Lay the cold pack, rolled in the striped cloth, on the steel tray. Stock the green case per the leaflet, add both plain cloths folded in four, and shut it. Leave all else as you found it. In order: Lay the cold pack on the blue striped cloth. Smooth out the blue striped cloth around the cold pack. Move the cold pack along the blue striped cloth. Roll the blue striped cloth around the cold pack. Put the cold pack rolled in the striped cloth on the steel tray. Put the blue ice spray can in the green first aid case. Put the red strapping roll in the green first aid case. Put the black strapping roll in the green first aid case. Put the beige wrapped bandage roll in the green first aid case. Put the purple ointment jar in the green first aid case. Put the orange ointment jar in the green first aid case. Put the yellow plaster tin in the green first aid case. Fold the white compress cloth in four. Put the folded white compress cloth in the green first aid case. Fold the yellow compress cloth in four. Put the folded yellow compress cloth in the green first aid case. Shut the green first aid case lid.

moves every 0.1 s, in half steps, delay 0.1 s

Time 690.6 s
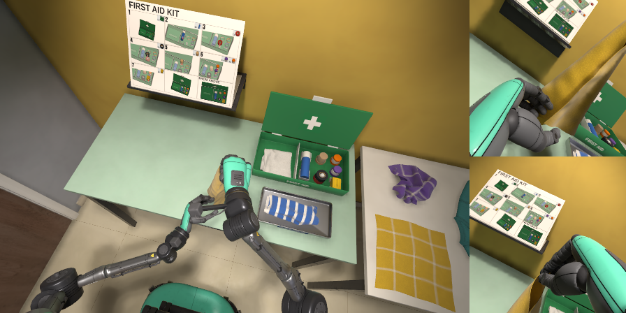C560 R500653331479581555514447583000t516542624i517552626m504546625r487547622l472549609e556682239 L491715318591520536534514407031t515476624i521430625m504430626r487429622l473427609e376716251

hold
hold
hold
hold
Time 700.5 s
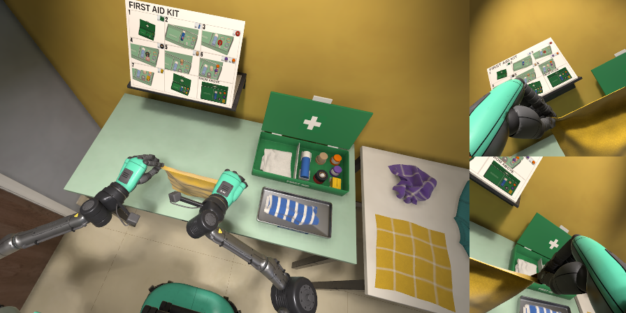C560 R506672325521591537544458580000t519544624i517553626m505541622r487547622l472549609e548679246 L447672338544571554478567429000t513457624i519449626m503452625r487453622l473451609e342666261

hold
hold
hold
hold
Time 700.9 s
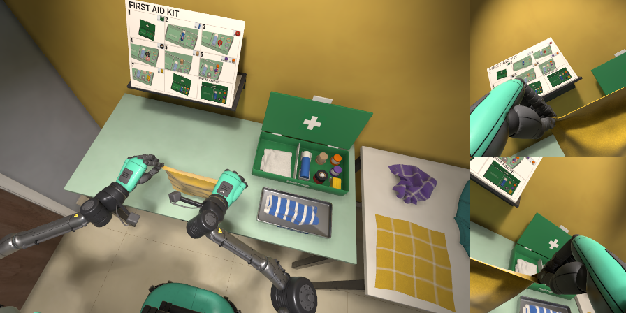C560 R506672325521591537544458580000t519544624i517553626m505541622r487547622l472549609e548679246 L447672338544571554478567429000t513457624i519449626m503452625r487453622l473451609e342666261

hold
hold
hold
hold
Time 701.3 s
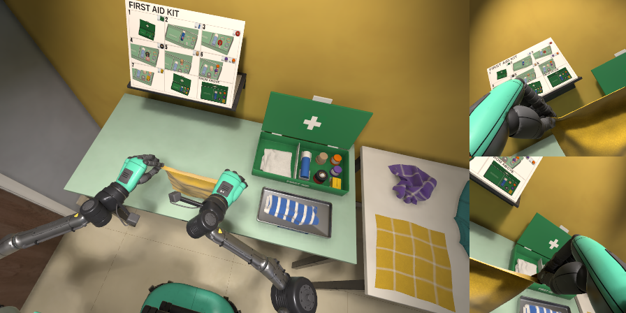C560 R506672325521591537544458580000t519544624i517553626m505541622r487547622l472549609e548679246 L447672338544571554478567429000t513457624i519449626m503452625r487453622l473451609e342666261

hold
hold
hold
hold
hold
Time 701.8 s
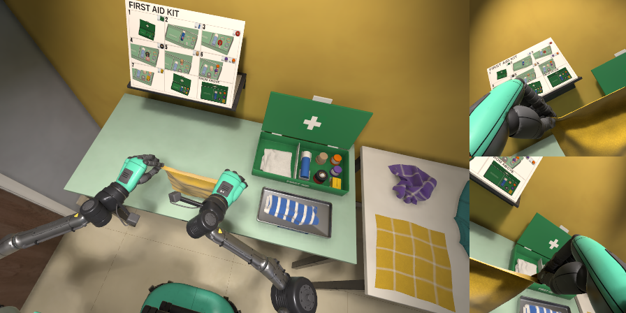C560 R506672325521591537544458580000t519544624i517553626m505541622r487547622l472549609e548679246 L447672338544571554478567429000t513457624i519449626m503452625r487453622l473451609e342666261

hold
hold
hold
hold
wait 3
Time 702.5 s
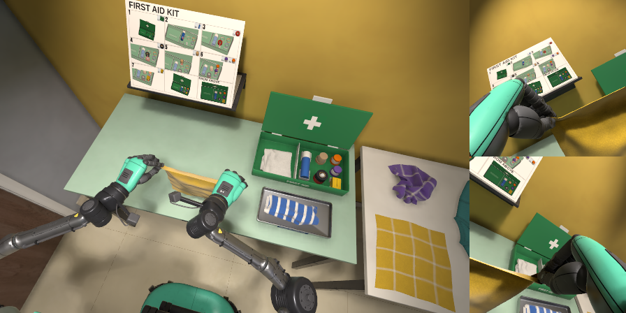C560 R506672325521591537544458580000t519544624i517553626m505541622r487547622l472549609e548679246 L447672338544571554478567429000t513457624i519449626m503452625r487453622l473451609e342666261

hold
hold
R501500502501502504500 L501500502501500502500
R502500506504506505500 L502500506
R503502510506510511500 L502500512501500504500
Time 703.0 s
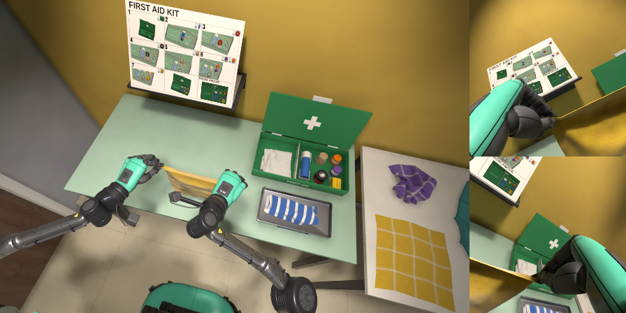C560 R506672326520591537545458579000t519544624i517553626m505541622r487547622l472549609e548679246 L447673338544572554477567430000t513457624i519449626m503452625r487453622l473451609e343666261

R504504513508514516500 L503502516499500504500
R506504517508518518500 L506502517500502506500
R506502517508518518500 L506502517500502506500
R506502517508516518500 L505500515
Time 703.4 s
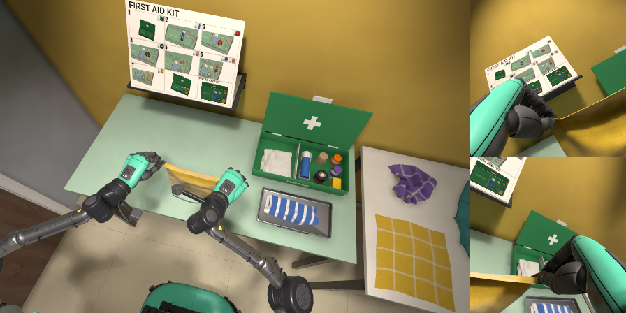C560 R507673329514591540558460571000t519544624i517554626m505541622r487547622l472549609e545681247 L448673342542573554474566430000t513457624i519449626m503452625r487453622l473451609e345666264

R505502515508516518500 L505502515501500504500
R505502515508518518500 L505502515500500506500
R505504515508518518500 L506502517500500506500
R505504515508518518500 L504502518500500506500
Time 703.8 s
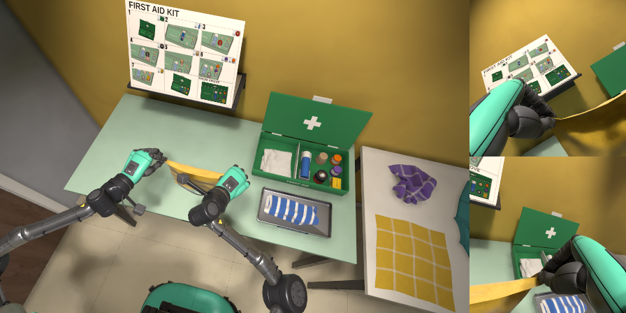C560 R507673332506590544572465561000t520544624i517554626m505541622r487547622l472549609e542684248 L449674345539575554472565430000t513457624i519449626m503452625r487453622l473451609e347667266

R505502515508516518500 L506502517500500506500
R505502515508516518500 L506502517
R505502515508518518500 L506502517501500504500
R503504516508518516500 L505502515500502506500
